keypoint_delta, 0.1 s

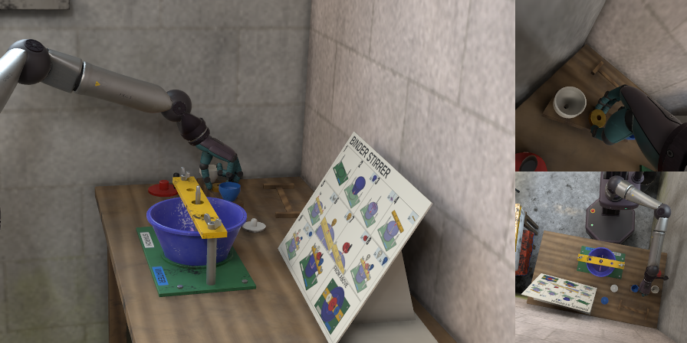R -65 708 1981, 0 100 0, 97 0 23, 31, tips 15 23 124, 24 68 125, 6 69 125, -9 41 63, -21 39 57. Base. Camera 746, 1 32 95, 100 -4 0

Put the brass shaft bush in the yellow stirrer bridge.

R499468494516500504486500497t502517496i499491498m500492498r499500497l501501498 B500500500
